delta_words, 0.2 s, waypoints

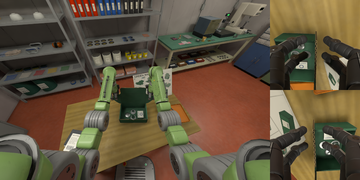R 136 629 470, 0 100 -4, 0 -4 -100, 28, tips 18 -22 146, 18 22 146, -18 23 147, -18 -23 147. L -169 629 467, 0 100 -4, 0 4 100, 29, tips 18 23 147, 18 -22 147, -18 -22 147, -18 22 146. Base. Camera 820, 0 76 65, 100 0 0

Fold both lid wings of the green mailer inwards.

R near 1 close 1i500500500m500500500r500500500 L right 0 open 1t500500500i500501500m500501500r500500500 B500500500
